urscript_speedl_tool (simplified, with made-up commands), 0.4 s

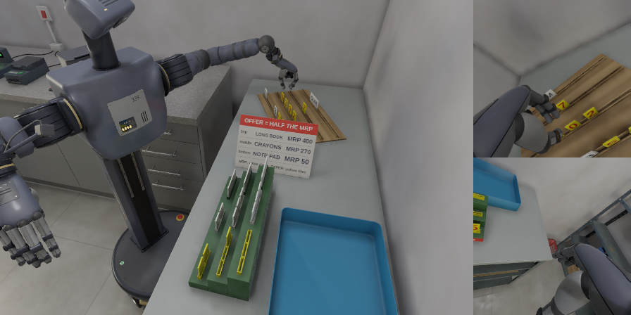R -392 486 333, 0 100 0, 61 0 -79, 96, tips 15 -12 123, 21 106 124, 4 106 125, -13 107 122, -28 104 102. L 228 618 1216, 2 100 0, -99 2 -14, 15, tips 15 -32 124, 23 -62 125, 6 -62 125, -10 -41 66, -22 -39 59. Base. Camera 1641, -1 66 76, 100 1 0

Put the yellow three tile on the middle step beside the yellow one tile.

right: speedl(in_tool([0.000, 0.000, 0.000, 0.00, 0.00, 0.00]), a=5)
right: rq_move(0)
right: set_thumb([0.000, 0.000, 0.000])
right: set_index([0.000, 0.000, 0.000])
right: set_middle([0.000, 0.000, 0.000])
right: set_ring([0.000, 0.000, 0.000])
right: set_little([0.000, 0.000, 0.000])
left: speedl(in_tool([-0.147, -0.055, 0.141, 0.01, -0.01, -0.09]), a=5)
left: rq_move(214)
left: set_thumb([0.000, 0.000, 0.000])
left: set_index([0.000, 0.000, 0.000])
left: set_middle([0.000, 0.000, 0.000])
left: set_ring([0.000, 0.000, 0.000])
left: set_little([0.000, 0.000, 0.000])
set_base([0.000, 0.000, 0.000])
